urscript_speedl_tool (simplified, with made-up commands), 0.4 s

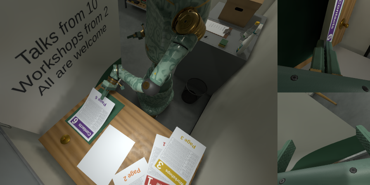R -70 826 1112, -88 45 16, 41 53 74, 110. L -238 763 399, -51 56 -66, -34 -83 -44, 2. Base. Camera 861, 0 87 50, 100 -1 0

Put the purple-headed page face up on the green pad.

right: speedl(in_tool([0.000, 0.000, 0.000, 0.00, 0.00, 0.00]), a=5)
right: rq_move(0)
left: speedl(in_tool([0.001, -0.148, 0.021, 0.21, -0.01, 0.00]), a=5)
left: rq_move(255)
set_base([0.000, 0.000, 0.000])
